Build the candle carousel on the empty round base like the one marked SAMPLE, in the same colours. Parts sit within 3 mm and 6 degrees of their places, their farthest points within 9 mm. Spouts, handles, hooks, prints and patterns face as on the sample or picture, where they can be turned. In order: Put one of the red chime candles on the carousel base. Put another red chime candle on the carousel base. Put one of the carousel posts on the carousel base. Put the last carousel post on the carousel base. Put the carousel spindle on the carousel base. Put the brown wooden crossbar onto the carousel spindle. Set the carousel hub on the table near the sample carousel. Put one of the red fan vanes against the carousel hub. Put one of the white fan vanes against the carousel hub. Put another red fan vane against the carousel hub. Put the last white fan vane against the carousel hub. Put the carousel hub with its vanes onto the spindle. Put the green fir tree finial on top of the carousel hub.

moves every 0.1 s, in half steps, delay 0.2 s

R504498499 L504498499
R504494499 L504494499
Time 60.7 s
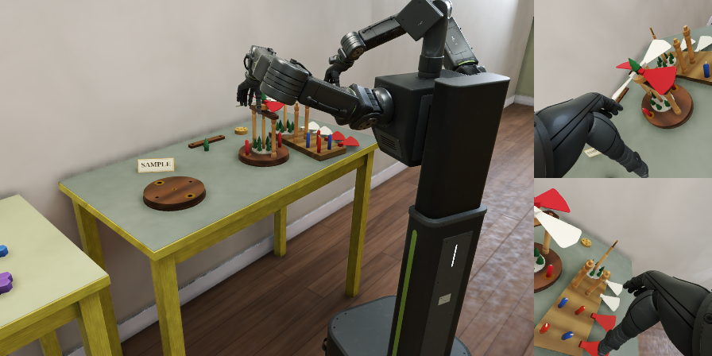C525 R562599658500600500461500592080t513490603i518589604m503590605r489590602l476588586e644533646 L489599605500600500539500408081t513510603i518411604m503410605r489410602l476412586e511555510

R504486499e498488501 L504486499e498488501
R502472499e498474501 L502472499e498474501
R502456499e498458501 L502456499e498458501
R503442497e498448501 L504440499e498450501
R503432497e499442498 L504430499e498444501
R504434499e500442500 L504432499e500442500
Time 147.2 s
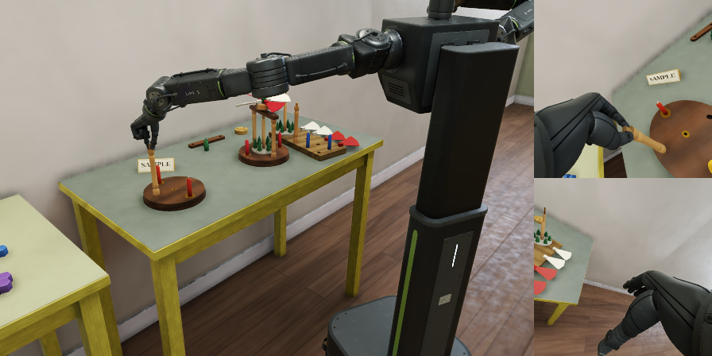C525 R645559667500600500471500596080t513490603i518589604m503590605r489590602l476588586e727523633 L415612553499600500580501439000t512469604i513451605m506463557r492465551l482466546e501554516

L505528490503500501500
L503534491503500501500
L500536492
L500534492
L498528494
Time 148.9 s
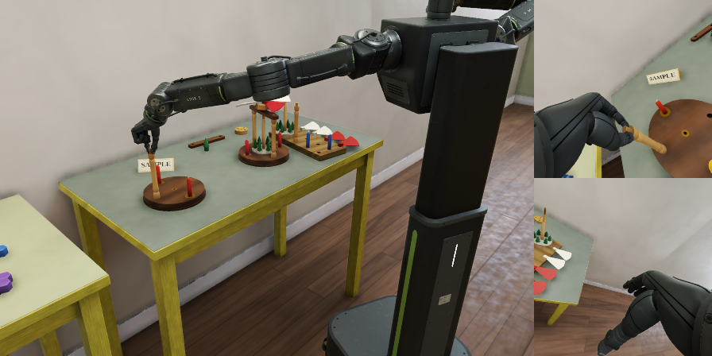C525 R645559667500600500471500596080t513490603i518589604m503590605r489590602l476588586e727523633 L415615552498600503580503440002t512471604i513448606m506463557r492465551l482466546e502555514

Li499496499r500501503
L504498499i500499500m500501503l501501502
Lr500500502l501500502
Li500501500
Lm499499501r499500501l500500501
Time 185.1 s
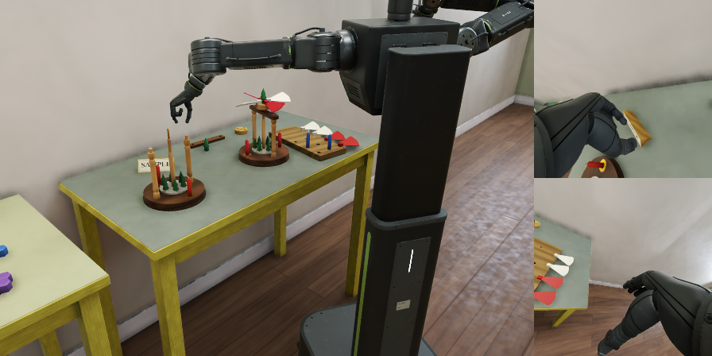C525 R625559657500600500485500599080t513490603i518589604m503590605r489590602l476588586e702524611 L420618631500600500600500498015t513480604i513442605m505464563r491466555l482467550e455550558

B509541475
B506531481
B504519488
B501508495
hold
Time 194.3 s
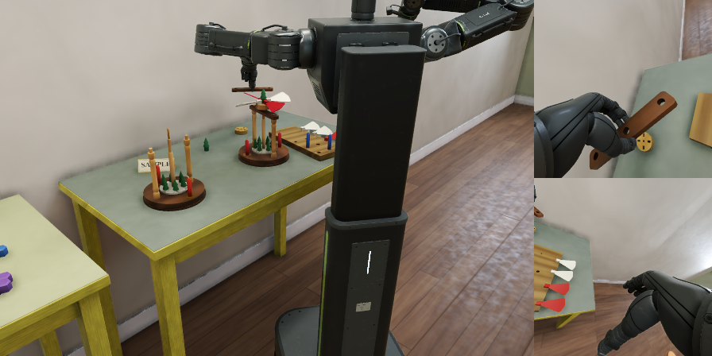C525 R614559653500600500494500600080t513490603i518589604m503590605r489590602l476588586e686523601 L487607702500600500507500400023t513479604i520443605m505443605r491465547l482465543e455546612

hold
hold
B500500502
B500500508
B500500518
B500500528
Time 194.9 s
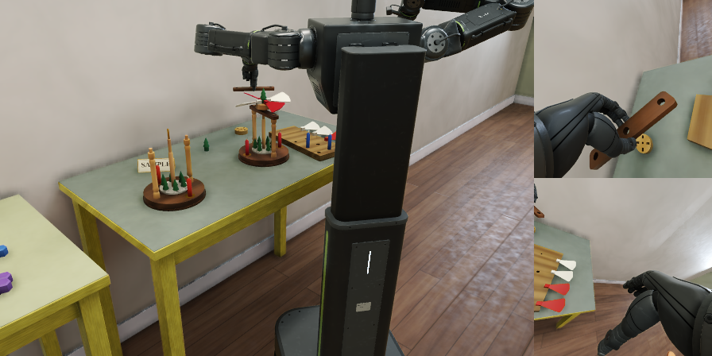C525 R613559654500600500493500600080t513490603i518589604m503590605r489590602l476588586e686523602 L486607701500600500507500400023t513479604i520443605m505443605r491465547l482465543e455546611

B500500537
B500500545
Lt502487497m500507497r500499500 B500500553
B500500560
B500500567
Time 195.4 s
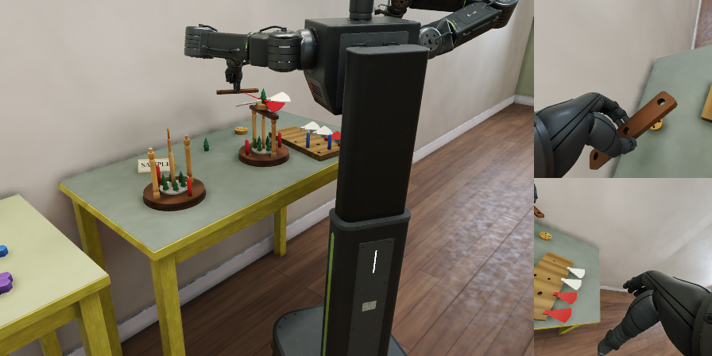C525 R598559659500600500478500598080t513490603i518589604m503590605r489590602l476588586e677523619 L465607688500600500521500402023t513479604i520443605m505443605r491465547l482465543e447546594

B500500572
B500500576
B500500579
B499500582
B499500583
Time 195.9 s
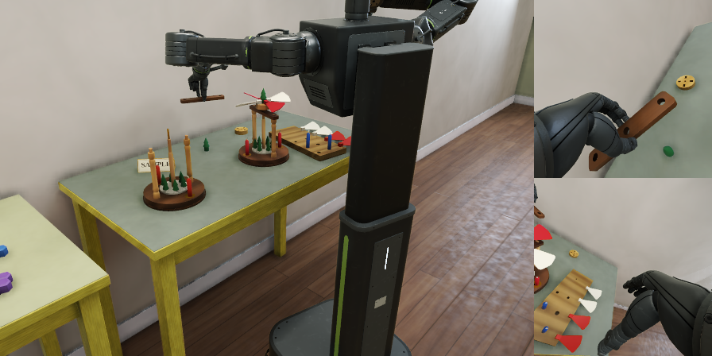C525 R568559663500600500453500588080t513490603i518589604m503590605r489590602l476588586e655523645 L432607655500600500547500412023t514480604i520444605m505444605r491464547l482465543e440546560

B500500583
B500500582
B500500579
B500500575
B500500571
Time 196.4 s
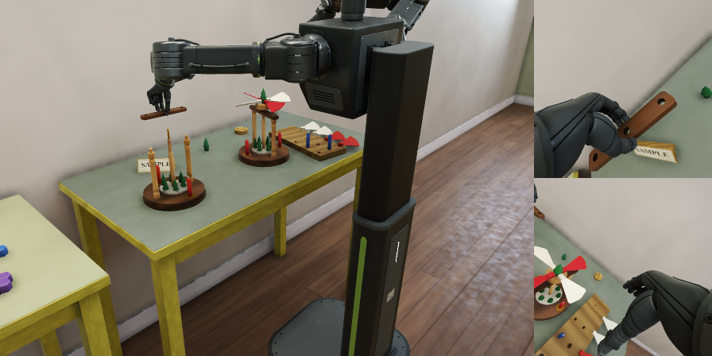C525 R534559658500600500429500570080t513490603i518589604m503590605r489590602l476588586e623523667 L407607609500600500571500430023t514480604i520444605m505444605r491464547l482465543e444546521

B500500566
B500500560
B500500552
B500500544
B500500535
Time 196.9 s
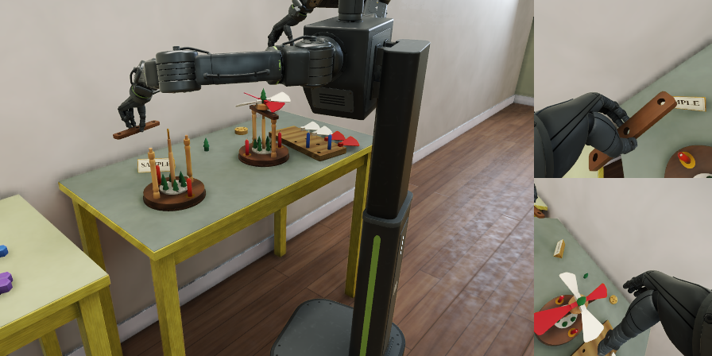C525 R510559647500600500414500551080t513490603i518589604m503590605r489590602l476588586e594523677 L398607570500600500586500448023t514480604i520444605m505444605r491464547l482465543e454546493

B500500526
B500500517
hold
hold
hold
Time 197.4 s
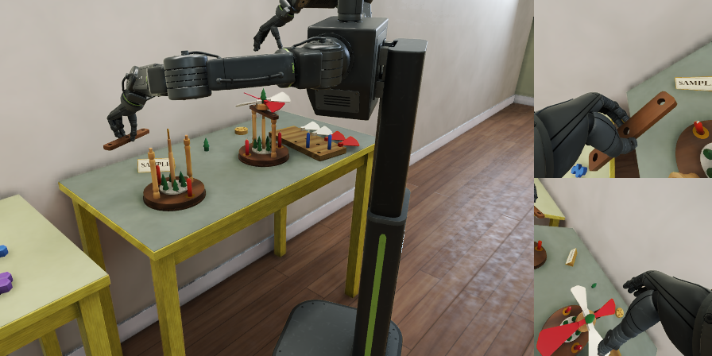C525 R502559642500600500410500544080t513490603i518589604m503590605r489590602l476588586e583523679 L397607555500600500590500456023t514480604i520444605m505444605r491464547l482465543e460546483

L512488505t500486497 B500500500
L524474509500504500500
L543454516500506500500
L559438522500510500500
L571436526500514500500
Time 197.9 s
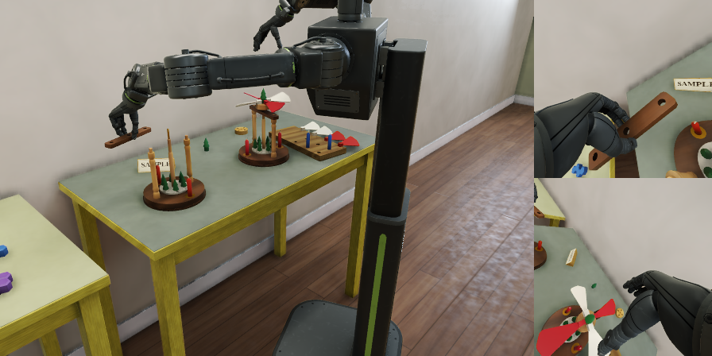C525 R502559642500600500410500544080t513490603i518589604m503590605r489590602l476588586e583523679 L400604557500600500589500455023t513480605i520444605m505444605r491464547l482465543e460545483

L580446528500520500500
L589464531500522500500
L597482529500522500500e505486490
L592498526500520500500
L577508520500516500500
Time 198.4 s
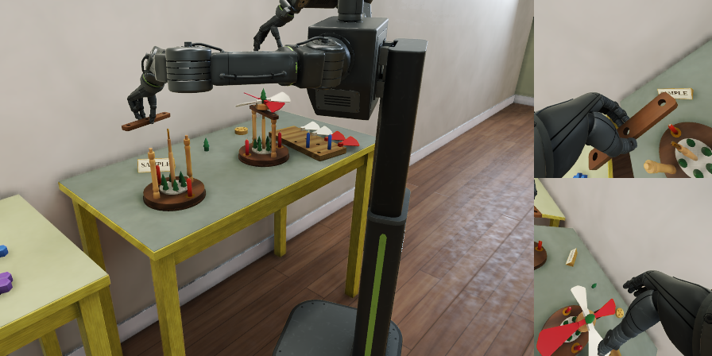C525 R502559642500600500410500544080t513490603i518589604m503590605r489590602l476588586e583523679 L415594563499600500583501444023t513480605i520444605m505444605r491464547l482465543e461541479

L552516513
L529520506
hold
L506508498
hold
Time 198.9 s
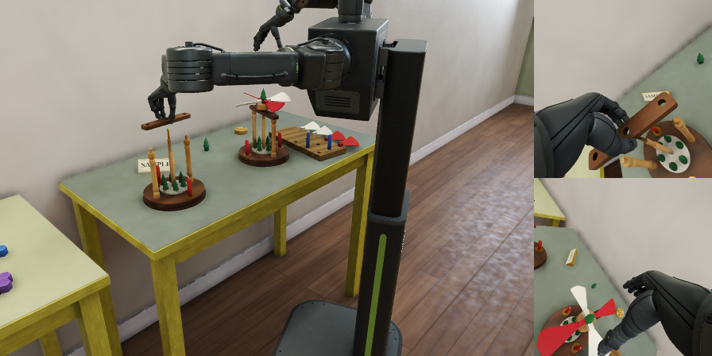C525 R502559642500600500410500544080t513490603i518589604m503590605r489590602l476588586e583524679 L426597566499600500579501439023t513480605i520444605m505444605r491464547l482465543e462542478

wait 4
L501500497
hold
hold
L501504497
L501512496502502499500
L501520496
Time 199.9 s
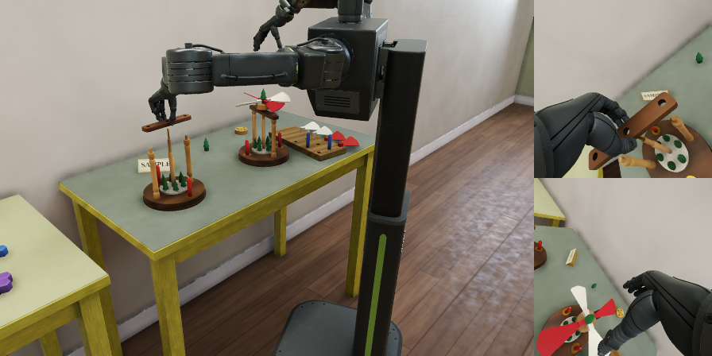C525 R502559642500600500410500544080t513490603i518589604m503590605r489590602l476588586e583524679 L426598566499600500579501439023t513480605i520444605m505444605r491464547l482465543e462542478

L501526497
L501532497
L502538499
L502540499
L502540499
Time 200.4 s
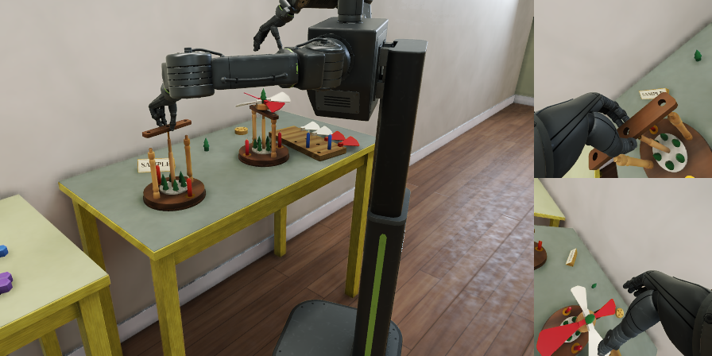C525 R502559642500600500410500544080t513490603i518589604m503590605r489590602l476588586e583524679 L426603566499600501578501438023t513480605i520444605m505444605r491464547l482465543e462545478

L501536497
L501528497t502485496i500507498m499506498
L501522497
L502514499
L502512499
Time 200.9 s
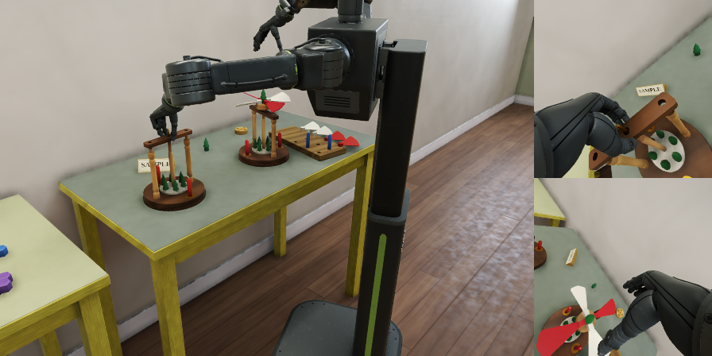C525 R502559642500600500410500544080t513490603i518589604m503590605r489590602l476588586e583524679 L425610566499600501578501438023t513480605i521444605m505444605r491464547l482465543e461549479

L502510499
Le499496503
hold
hold
hold
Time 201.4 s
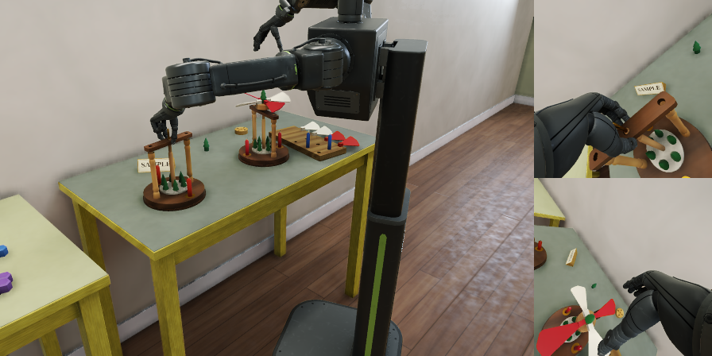C525 R502559642500600500410500544080t513490603i518589604m503590605r489590602l476588586e583523679 L425612566499600501578501438023t513480605i521444605m505444605r491464547l482465543e461549479

hold
L501502497t502479493i498511497m500509497
L501506497t502473490i498513496m500511496
L503512497i498514496m500512496
L504518499m500513495
L504520499i498515495
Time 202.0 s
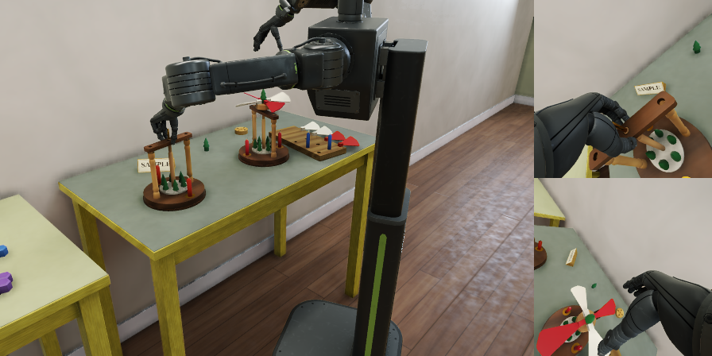C525 R502559642500600500410500544080t513490603i518589604m503590605r489590602l476588586e583523679 L425613565499600501578501438022t513478604i521444605m505443605r491464547l482465543e461549479

L502520499
hold
L501516497
hold
hold
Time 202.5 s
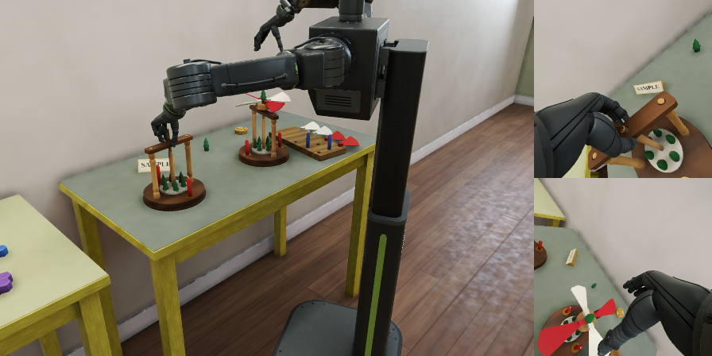C525 R502559642500600500410500544080t513490603i518589604m503590605r489590602l476588586e583523679 L426615566499600501578502438022t513479604i521445605m505444604r491464547l482465543e461550480

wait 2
L501508497t503472490i497513496
L501502497t502479493i498510497m499509497
L501500497t501493498i499503499m500503499
Lt500501500i501500500m500499500
Lt500501500i501499500
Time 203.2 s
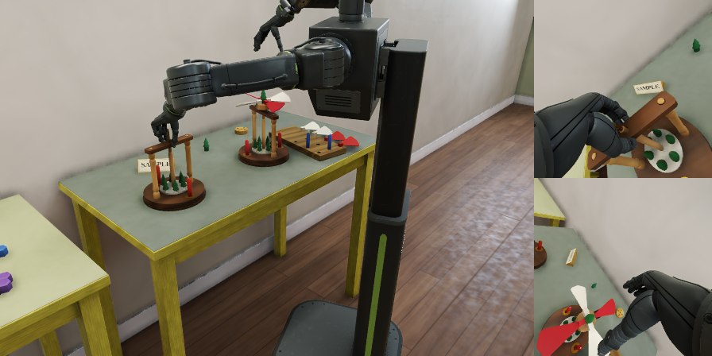C525 R502559642500600500410500544080t513490603i518589604m503590605r489590602l476588586e583523679 L425615566499600501578501438023t513480604i521444605m505444604r491464547l482465543e461550480

Lt500501500i500498500m500498500
L503498497t500501500i500498500m500498500
Lt500505500i500494500m500494500r500501501l500501501
Lt500506500i499493500m500492500r500502503
Lt500504500i499494500m500495500r500501505l500501503
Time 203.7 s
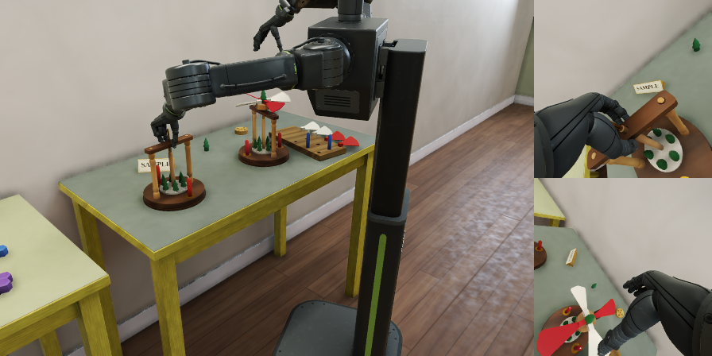C525 R502559642500600500410500544080t513490603i518589604m503590605r489590602l476588586e583523679 L426615566499600501578501438030t513483604i521440605m505440605r491464547l482465543e461550479

Ll501502504
Lr500500502l501501505
Lm500499501r500500502
hold
Lr500500502l500500501
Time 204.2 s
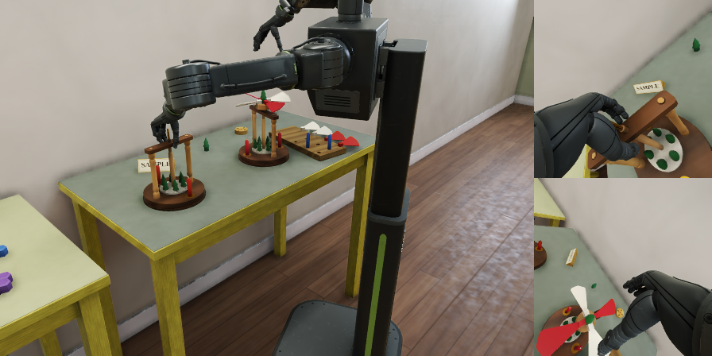C525 R502559642500600500410500544080t513490603i518589604m503590605r489590602l476588586e583523679 L425615566499600501578501438040t513487604i520435605m506434605r491466553l482467549e461550479

Ri501500500r500493501l500499501 Lr500500502
Rm501500500r500468497l501483506 Ll500500501
Ri502500500m502500500r501447475l505457499
Rr502456458l506448476
Rr501479463l504466460
Rr500498480
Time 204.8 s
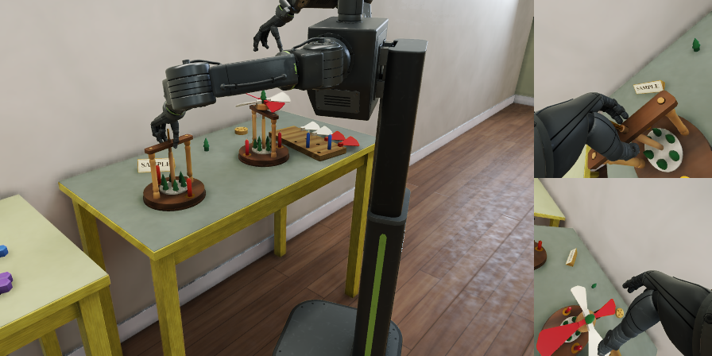C525 R502559642500600500410500544080t513490603i520589604m505590605r491537578l481543583e583523679 L425615566499600501578501438041t513487604i520435605m506434606r491466555l482467550e461550479

Rr500500492l500501485
Rr501500496l500501496
Rr501499497
R498500501l500500499
R490500503498498501500r500500499
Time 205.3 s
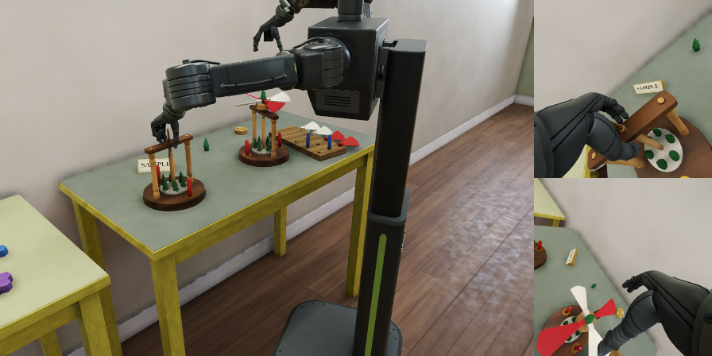C525 R502559642500600500410500544080t513489603i520589604m505590605r492534556l482533551e583523679 L425615566499600501578501438041t513487604i520435605m506434606r491466555l482467550e461550479

R481500506498496501500e487502504
R471502509496494501500e481510508
R460504514494492502500e476516510
R452508521495490504500e474522510
R446512529493490504500e474526510
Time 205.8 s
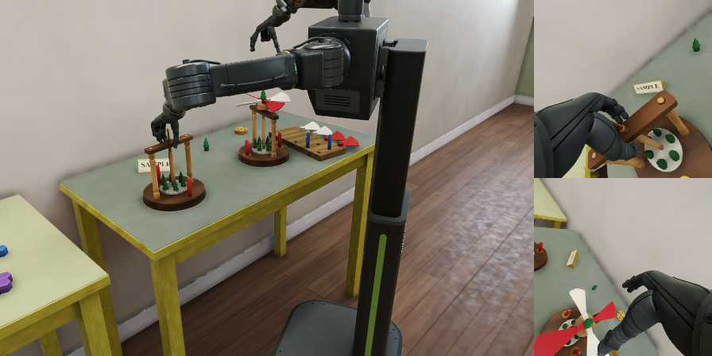C525 R498559644500600498409501541080t513489603i520589604m505590605r492534555l482533550e580524680 L425615565499600501578501438041t513487604i520435605m506434606r491466555l482467550e461550479

R440518535493490504500e470530511
R436526545493490504500e470536511
R435534554494492506500e472540511
R436544564495494506500e472550511
R439554573495496506500e476552510
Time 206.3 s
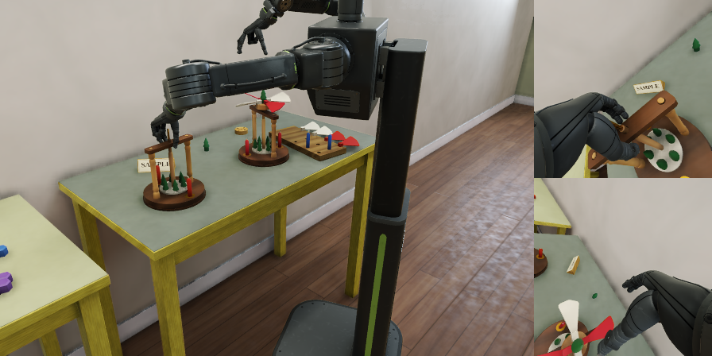C525 R485563651498600493406501534080t513489603i520589604m505590605r492534555l482533550e575530682 L425615566499600501578501438041t513487604i520435605m506434606r491466555l482467550e461550479

R446564584497498505500e481554508
R455572591e485556507
R467580598501502504500e493554504
R479586603505504503500e499554503 Le501502502
R493590605506506500500e503552501 Le501502502
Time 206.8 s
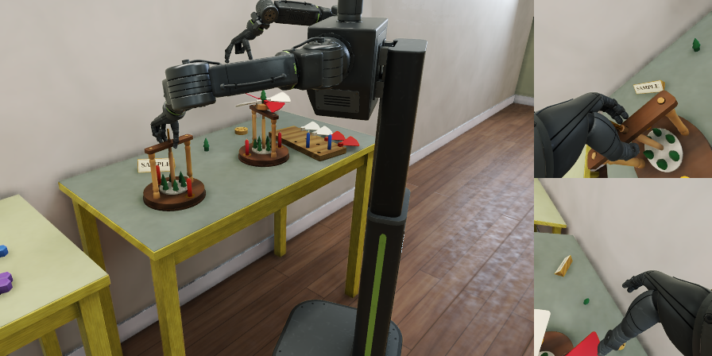C525 R474576668496599490405500532080t513489603i520589604m505590605r492534555l482533550e571541683 L425615566499600501578501438041t513487604i520435605m506434606r491466555l482467550e461550479

R502590602508506500500e506548498
R513588596510506497500e510544497
R521582590510506497500e510538497
R527574580509506495500e510532497
R527564567509506495500e511528496
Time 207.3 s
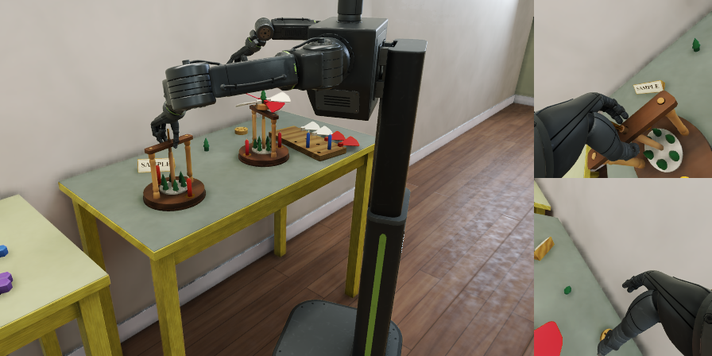C525 R473594688497600495407499536080t513489603i520589604m505590605r492534555l482533550e572550683 L425615566499600501578501438041t513487604i520435605m506434606r491466555l482467550e461550479

R525550553509504495500e508520498
R520536538507504496500e506514498
R513522523e504508499
Re497510499
hold
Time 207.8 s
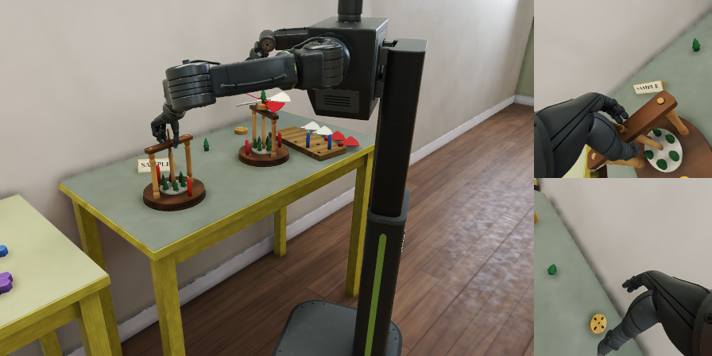C525 R478604699500600499408500538080t513489603i520589604m505590605r492534555l482533550e574554683 L426615566499600501578501438041t513487604i520435605m506434606r491466555l482467550e461551479

hold
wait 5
R501496496
hold
hold
hold
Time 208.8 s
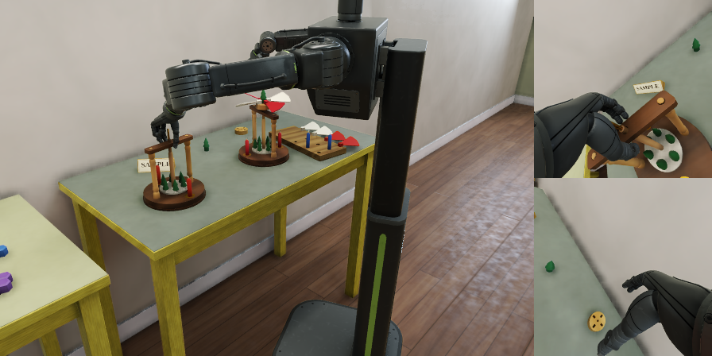C525 R478604700500600500408500539080t513489603i520589604m505590605r492534555l482533550e574555683 L426615566499600501578501438041t513487604i520435605m506434606r491466555l482467550e461550479

R499512504t500501500i500497501m500499500 L501486497
R496530514t500505501i500494501m500495500 L501468497
R490560528500498500500 L503446495500498500500
R488584541t500505501i500497500m500495500 L502426493
R488598548503498501500t500506501i500499500m500499500e473528494 L504404480500494500500e510452478
R488602548503498501500t500512502i500496501m500496501r500500498l501500498e456540493 L507390462500490500500e516446464
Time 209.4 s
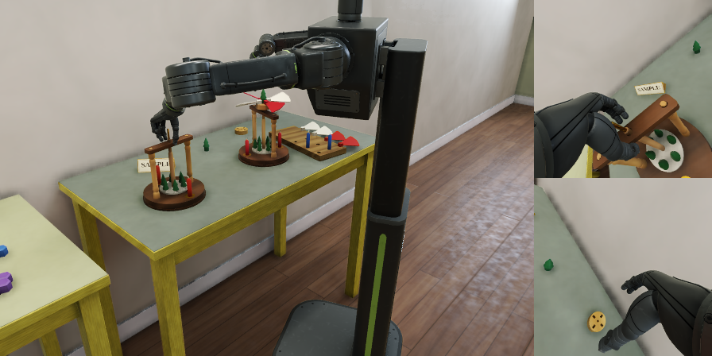C525 R477610703500600499408501538077t513494604i520583605m505585605r492534555l482533550e571558682 L426610565499600501579501438041t513487604i520435605m506434606r491466555l482467550e462547478

R484604545t500499500i501500500m500499500r499500500l501500500 L515390435499484498500
R483608539t500496500i500501500r500500501 L521396412499478498500
R485606528t500495499r500500501l500500501 L520406395497480499500
R489596518 L516414390497484499500
R494574508 L512426398
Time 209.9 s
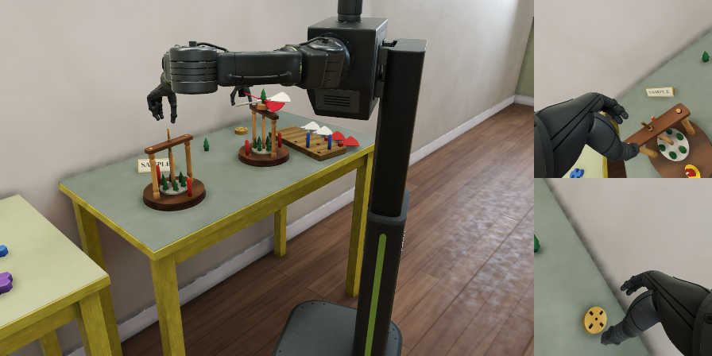C525 R473631712500600499407500537073t513496605i520582606m505583605r492534555l482533550e562567680 L428589555499600501584501446041t513487604i520435605m506434606r491466555l482467550e468538467

R499552503 L511436413499494498500
R502530499 L507452435
L505466455
L502482474
hold
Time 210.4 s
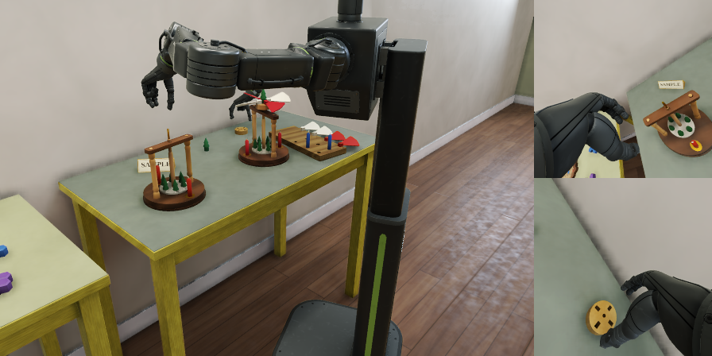C525 R472644714500600500407500537074t513496605i520583606m505583605r492534556l482533550e557573678 L430576538500600500587500451041t513487604i520435605m506434606r491466555l482467550e478537454

hold
hold
hold
R502512499
R502526499
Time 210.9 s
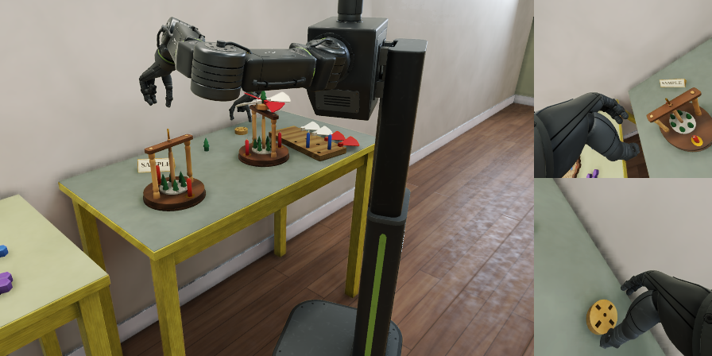C525 R472645714500600500407500537074t513496605i520583606m505583605r492534556l482533550e557573678 L429575536500600500587500451041t513487604i520435605m506434606r491466555l482467550e479537454

R501540497
R502546499t500502500i500498500m500497500
R501546497t500504501i500499500m500498500
R502542499t500516501i500493501m500492500r500500498l500500498
R501532497t500503500i500497500m500496500r500501500l501500500
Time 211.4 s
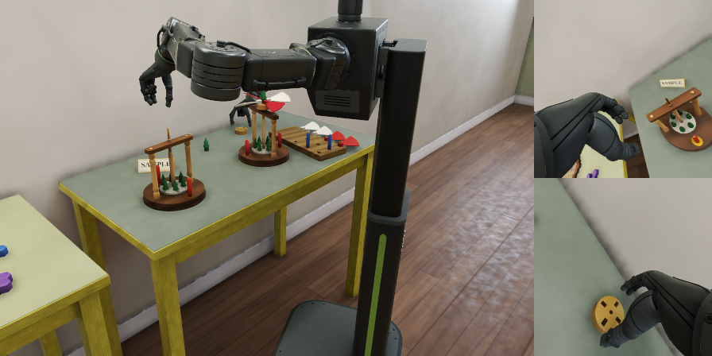C525 R472652714500600500407500537070t513498605i520581606m505581605r492534556l482533550e554577675 L429575536500600500587500451041t513487604i520435605m506434606r491466555l482467550e479537454

R502522499i500497499m500495500r500500501l500500501
Rt500492499i500499499m500495500r500500501l500500501
Rt500495499i500497500m500495500
Ri500495500m500495500
Ri500495500m500495500
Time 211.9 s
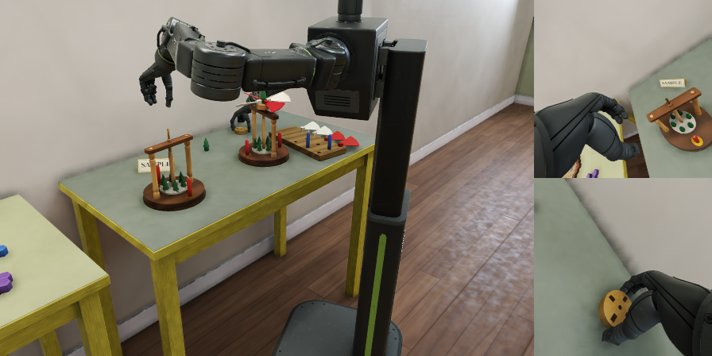C525 R472657714500600500407500537062t513500605i520576605m505573605r492534556l482533550e552580673 L429575536500600500587500451041t513487604i520435605m506434606r491466555l482467550e479537454

Ri500496500m500495500
Ri500495500m500495500
Ri500495500m500495500
Ri500495500m500495500
Ri500495500m500499500
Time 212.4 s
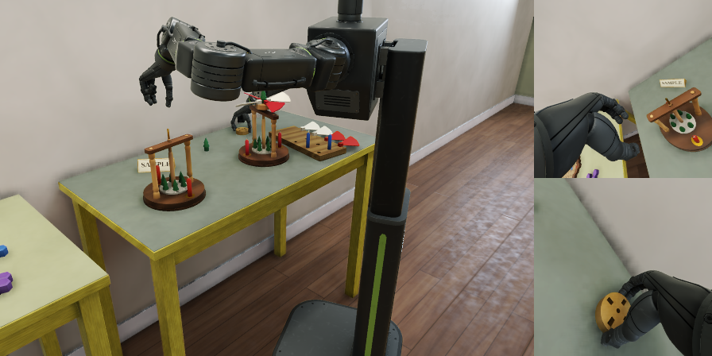C525 R472657714500600500407500537055t513498604i520568605m505566605r492534556l482533550e552580673 L429575536500600500587500451041t513487604i520435605m506434606r491466555l482467550e479537454

Ri500495500
Rt500503501i500499500m500499500
Rt501522500i499492498m500490497r500500499l500500499
R501490497t502539496i499484496m500483494r500500497l501500498
R501478497t503549490i498478494m499479492
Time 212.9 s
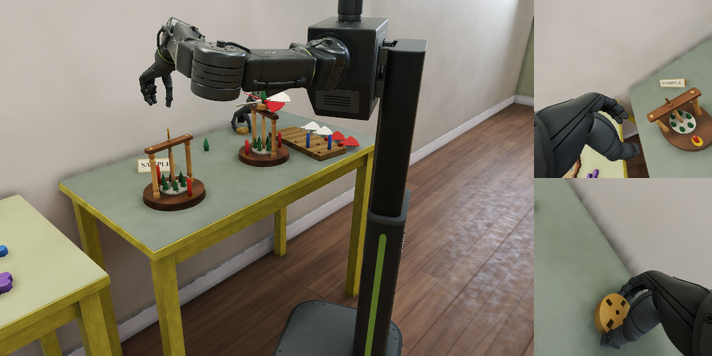C525 R472657714500600500407500537052t513499605i520564605m505563605r492534555l482533550e552580673 L430575536500600500587500451041t513487604i520435605m506434606r491466555l482467550e479537454

R502454499t503547490m499479492r500500497l501500498
R501428502t504546489i497477493m500478491l501500498
R501404502t504546489r500500498l500500498
R503388501r500500498l500500498
R504388499e532446523
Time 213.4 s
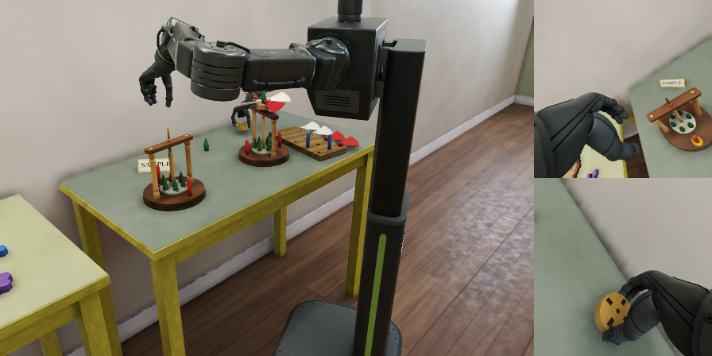C525 R472648714500600500407500537049t513502605i520564605m506563605r492534552l483533547e556575676 L429575536500600500587500451041t513487604i520435605m506434606r491466555l482467550e479537454

R503398495r500500498l500500498e525450520
R503418495
R503440495
R503462497m498478491r500501499l500501499
hold
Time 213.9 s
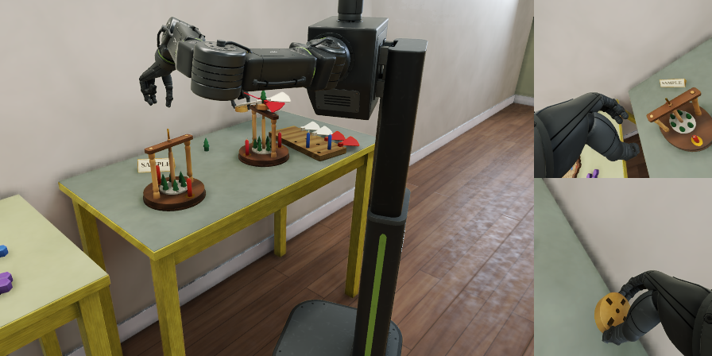C525 R472629714500600501407500537049t513502605i520564605m506563605r492533549l482533544e562565680 L430575536500600500587500451041t513487604i520435605m506434606r491466555l482467550e479537454

hold
R501496497r499501499l500501499
hold
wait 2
Rr500501499 B496503492
B488507477
